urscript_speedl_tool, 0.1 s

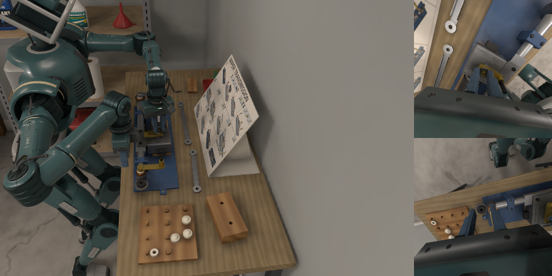R -225 775 801, 0 100 0, -13 0 99, 32. L -143 822 1017, 0 100 0, -90 0 -43, 17. Base. Camera 928, 3 65 76, 100 -4 0

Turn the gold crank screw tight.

speedl(in_tool([0.000, 0.000, 0.000, 0.00, 0.00, 0.00]), a=5) # right
rq_move(181) # right
speedl(in_tool([0.002, 0.007, 0.000, 0.00, 0.00, -1.05]), a=5) # left
rq_move(200) # left
set_base([0.000, 0.000, 0.00])
